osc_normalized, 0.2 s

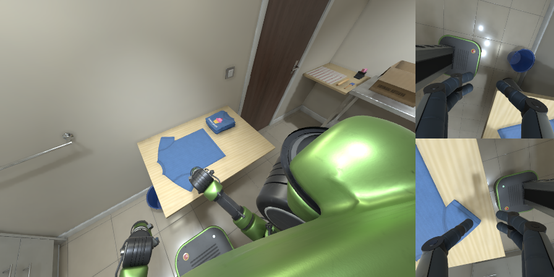R 369 -141 967, -1 0 -100, -99 14 1, 40, tips 0 -29 145, 12 28 147, -12 28 147. L 275 160 956, 0 0 -100, 99 15 0, 40, tips 0 29 146, 12 -28 147, -12 -28 147. Base. Camera 96 -38 1737, 54 -32 -78, -50 -86 0

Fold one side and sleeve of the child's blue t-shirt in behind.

[-0.009, 0.015, 0.005, -0.004, -0.002, 0.000, 0.36, 0.000, 0.000, 0.000, 0.000, 0.000, 0.000, 0.000, 0.000, 0.000, -0.008, 0.014, 0.000, -0.004, -0.002, 0.000, 0.37, 0.000, 0.000, 0.000, 0.000, 0.000, 0.000, 0.000, 0.000, 0.000, 0.035, -0.061, 0.000]
